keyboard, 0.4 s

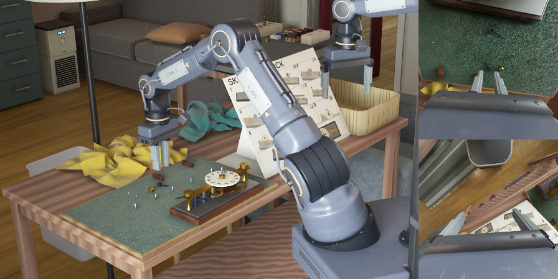R 341 584 1760, 0 100 0, -96 0 -28, 110. L -157 752 1709, 0 100 0, -63 -1 -78, 23. Base. Camera 1632, -1 37 93, 100 4 0

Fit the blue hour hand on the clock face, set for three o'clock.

L> a5 f13 w3 q4
